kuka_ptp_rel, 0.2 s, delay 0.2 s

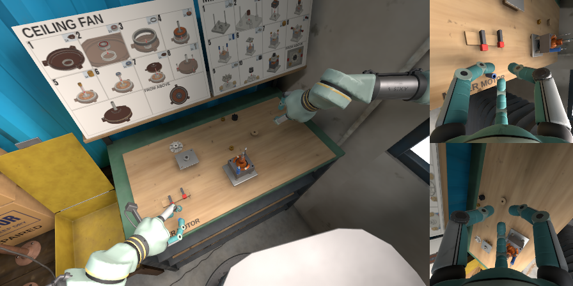R joints 89 42 -97 111 -148 85 52, 583 -185 196, 52 3 -85, -85 2 -52, 31, tips 0 -24 147, 21 12 147, -20 12 146. L joints 68 75 -118 133 5 -29 -106, 372 226 73, 53 -52 -67, 48 -47 74, 29, tips 0 22 147, 19 -11 147, -20 -12 147. Torso joints 388. Base. Camera 186 145 683, 56 -13 -82, -24 -97 -1

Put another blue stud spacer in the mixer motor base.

L: PTP_REL {A1 -1.25, A2 -0.40, A3 0.55, A4 -0.01, A5 -1.11, A6 -0.60, A7 0.98}
L: GRIP(29.1)
